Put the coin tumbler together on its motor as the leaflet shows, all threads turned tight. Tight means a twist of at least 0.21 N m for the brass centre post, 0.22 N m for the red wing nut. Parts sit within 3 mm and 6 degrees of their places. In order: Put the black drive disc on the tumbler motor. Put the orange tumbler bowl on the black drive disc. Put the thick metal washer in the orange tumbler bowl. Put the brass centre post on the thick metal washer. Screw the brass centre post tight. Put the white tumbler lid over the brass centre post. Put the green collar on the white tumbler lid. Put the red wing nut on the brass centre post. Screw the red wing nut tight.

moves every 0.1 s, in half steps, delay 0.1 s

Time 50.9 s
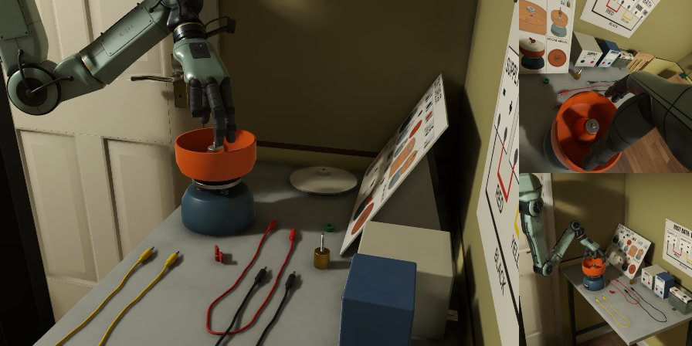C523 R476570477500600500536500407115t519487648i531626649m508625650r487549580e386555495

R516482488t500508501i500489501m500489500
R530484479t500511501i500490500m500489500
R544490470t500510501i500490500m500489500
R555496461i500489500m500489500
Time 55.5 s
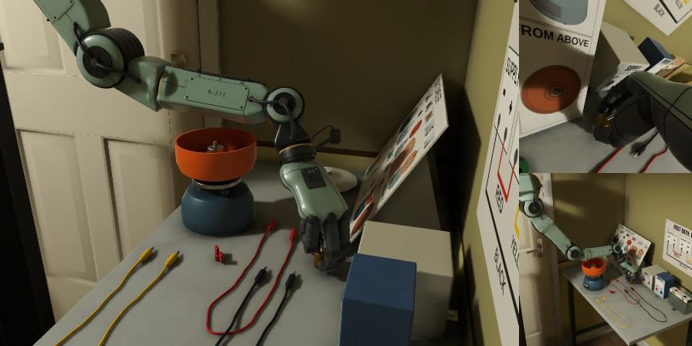C523 R526616433500600500536500407026t520533649i531577650m508578650r487549580e430538480

Ri500494500m500495500
Rt500499500i500498500m500498500
Rt500504499i500497499m500498499
R500502500t500509497i499496498m500497498r500500497
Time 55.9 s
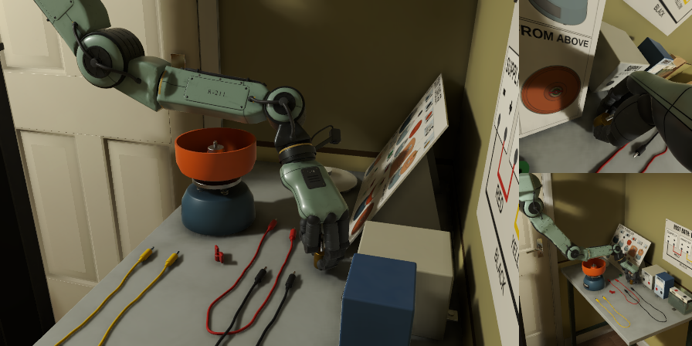C523 R526616433500600500536500407022t520533649i531573651m508575650r487549580e430538480

Rt501513497i499495498m500496498
R500492500r500500496
R500480500i499494498m500495498r500500497
R500464500r500500497
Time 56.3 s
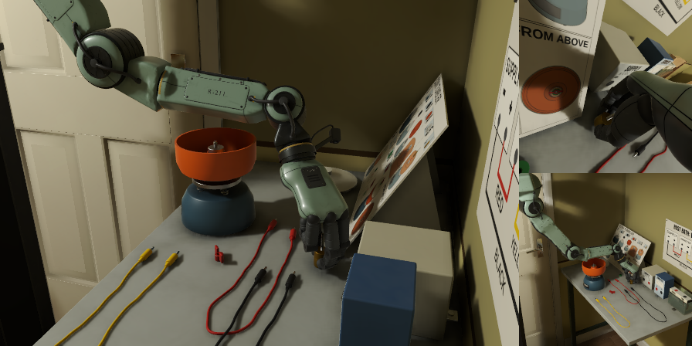C523 R526615433500600500536500407020t520536649i531573650m508575650r487549576e429538480

R500452500r500500497
R499438501
R499428501r500501497
R494422503500498500500
